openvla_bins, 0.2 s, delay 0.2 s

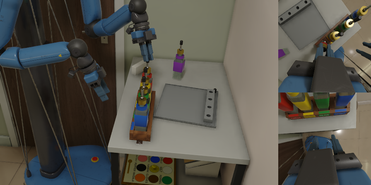R -141 7 1235, 41 77 49, -1 54 -84, 45. L 39 -149 1296, 20 96 19, -85 27 -45, 14. Base. Camera 807, 2 -84 -54

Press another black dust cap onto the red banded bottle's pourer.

128 128 128 128 128 128 122 127 128 128 128 128 128 76 128 128 128
